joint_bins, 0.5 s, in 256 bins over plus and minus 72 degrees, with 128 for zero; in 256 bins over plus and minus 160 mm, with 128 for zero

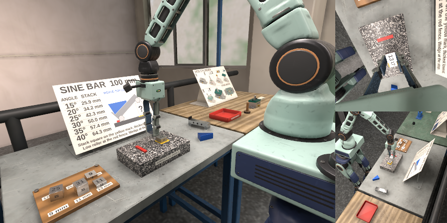R joints 1 27 15 115 -11 37 -67, 459 91 112, 2 1 -100, 100 -3 2, 31. Torso joints 416. Base. Camera -70 495 375, 71 -65 -28, -69 -73 -5

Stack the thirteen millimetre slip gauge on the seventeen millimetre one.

136 125 128 132 129 127 119 0 128 128 128 128
